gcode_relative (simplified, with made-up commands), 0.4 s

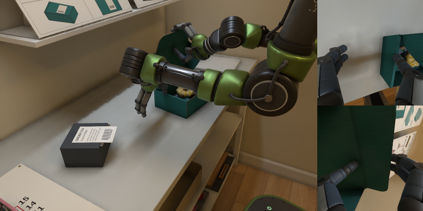R 585 26 1018, 100 4 4, -4 0 100, 58, tips 0 -35 134, 12 40 136, -12 40 137. L 538 206 851, 27 -23 -94, -1 -97 23, 108, tips 0 64 145, 12 -60 147, -12 -60 147. Base. Camera -5 747 1289, 59 -62 -51, -74 -67 -4

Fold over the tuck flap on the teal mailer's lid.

T1 G91 G1 X-19.0 Y-1.1 Z-27.0 A0.3 B-11.0 C0.1 S55.6
T1 M100 (thumb) 0.0 -2.5 0.3
T1 M100 (index) 0.0 -3.7 -0.2
T1 M100 (middle) 0.0 -3.4 0.0
T2 G91 G1 X0.0 Y0.0 Z0.0 A0.0 B0.0 C0.0 S92.0
T2 M100 (thumb) 0.0 -2.8 0.7
